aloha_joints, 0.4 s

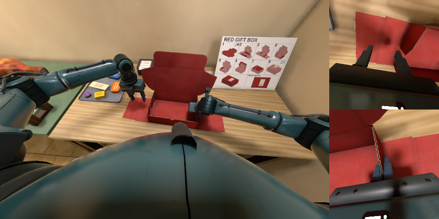R joints 57 37 -88 107 28 -73 79, 486 -124 18, 52 0 -85, 0 -100 0, 2. L joints 68 45 -79 95 78 -83 46, 479 201 76, 0 -10 -100, -4 -99 10, 56. Torso joints 396. Base. Head 7 55. Camera 100 9 534, 58 7 -81, 12 -99 0
[1.179, 0.780, -1.371, 1.650, 1.355, -1.443, 0.802, 0.51, 0.998, 0.644, -1.530, 1.864, 0.495, -1.273, 1.375, 0.02, 0.396, 0.000, 0.000, 0.000, 0.122, 0.952]

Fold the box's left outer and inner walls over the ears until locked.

[1.173, 0.751, -1.416, 1.626, 1.274, -1.465, 0.826, 0.51, 0.988, 0.641, -1.538, 1.852, 0.483, -1.258, 1.379, 0.00, 0.395, 0.000, 0.000, 0.000, 0.122, 0.952]
